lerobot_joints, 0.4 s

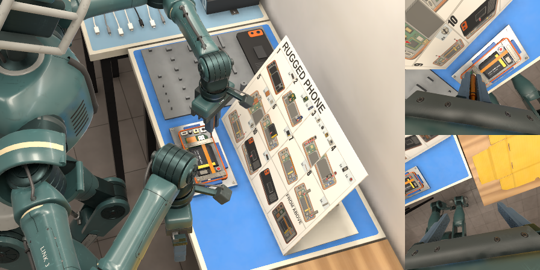R joints 103 81 -72 128 -69 112 -128, 300 -328 254, 0 0 -100, 0 -100 0, 110. L joints 83 23 -87 99 83 -92 29, 434 45 83, 0 0 -100, -73 -69 0, 12. Torso joints 346. Base. Camera 233 -949 1360, 11 60 -79, 99 -14 2
{"right_j1.pos": 102.5, "right_j2.pos": 81.0, "right_j3.pos": -72.1, "right_j4.pos": 128.0, "right_j5.pos": -68.6, "right_j6.pos": 112.1, "right_j7.pos": -128.4, "right_grip.pos": 100, "left_j1.pos": 82.7, "left_j2.pos": 22.8, "left_j3.pos": -86.7, "left_j4.pos": 99.1, "left_j5.pos": 83.3, "left_j6.pos": -91.6, "left_j7.pos": 29.3, "left_grip.pos": 11, "t1.pos": 346.4, "forward.pos": 0.0, "left.pos": 0.0, "turn_left.pos": 0.0}

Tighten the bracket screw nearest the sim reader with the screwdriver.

{"right_j1.pos": 102.7, "right_j2.pos": 80.8, "right_j3.pos": -71.9, "right_j4.pos": 127.8, "right_j5.pos": -68.4, "right_j6.pos": 112.4, "right_j7.pos": -128.3, "right_grip.pos": 100, "left_j1.pos": 81.2, "left_j2.pos": 22.7, "left_j3.pos": -84.5, "left_j4.pos": 98.9, "left_j5.pos": 82.5, "left_j6.pos": -93.3, "left_j7.pos": 84.7, "left_grip.pos": 0, "t1.pos": 344.3, "forward.pos": 0.0, "left.pos": 0.0, "turn_left.pos": 0.0}
